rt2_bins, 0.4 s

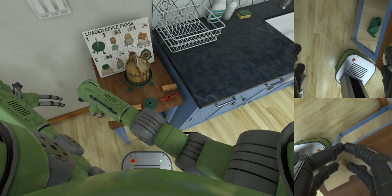R 392 279 840, 2 12 -99, 99 -13 0, 0, tips 18 -4 146, 18 8 146, -18 13 147, -18 -15 147. L 340 485 990, 15 -4 -99, 48 -87 10, 126, tips 18 74 147, 18 -74 147, -18 -74 147, -18 74 147. Base. Head 0 62. Camera 97 3 1567, 47 0 -88, 0 -100 0

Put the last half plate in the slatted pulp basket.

0 127 122 139 159 124 128 255 128 128 128 128 128 128 128 128 128 128 128 128 128 128 128 128 128 128 0 128 128 128 128 128 128 128 128 128 128 128 128 128 128 128 128 128
